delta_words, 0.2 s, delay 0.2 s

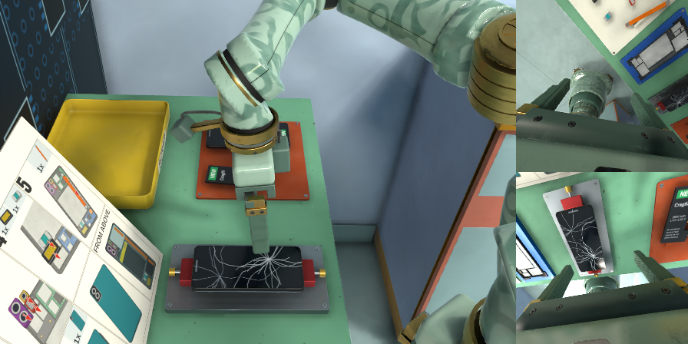R 20 513 482, 11 99 -5, -5 6 100, 110. L 176 433 163, 0 100 0, -58 0 81, 110. Base. Camera 612, 3 67 74, 100 -4 0

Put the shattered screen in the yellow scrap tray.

R left 8 up 2 near 34 tipaway 4 cw 1 tipleft 6 L right 0 B500500500
